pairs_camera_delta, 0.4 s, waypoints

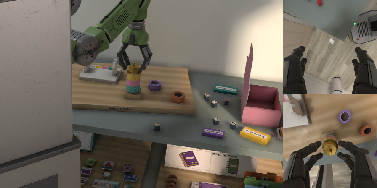R -27 -104 1729, -5 88 48, 96 18 -22, 42, tips 19 -29 146, 18 29 146, -18 29 146, -18 -28 146. L -652 -125 1665, 2 82 57, 24 55 -80, 126, tips 18 74 147, 18 -74 147, -18 -74 147, -18 74 147. Base. Camera 1707, 6 -88 -48

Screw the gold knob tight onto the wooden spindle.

R: position x=+0 y=+0 z=-1 rotation rx=+3.0 ry=-46.8 rz=-25.4 grip=-1 thumb thumb_x=-1 thumb_y=+0 thumb_z=+1 index index_x=+0 index_y=+0 index_z=+1 middle middle_x=+0 middle_y=+0 middle_z=+1 ring ring_x=+0 ring_y=+0 ring_z=+1 | L: position x=+0 y=+0 z=+0
